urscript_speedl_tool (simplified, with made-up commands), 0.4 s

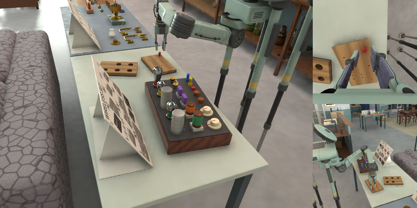R 45 643 1453, 0 100 0, 98 0 20, 32. Base. Camera 727, 2 60 80, 100 -3 0

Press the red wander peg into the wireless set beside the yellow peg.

speedl(in_tool([0.004, -0.002, 0.078, 0.00, 0.00, 0.00]), a=5)
rq_move(188)
set_base([0.000, 0.000, 0.000])
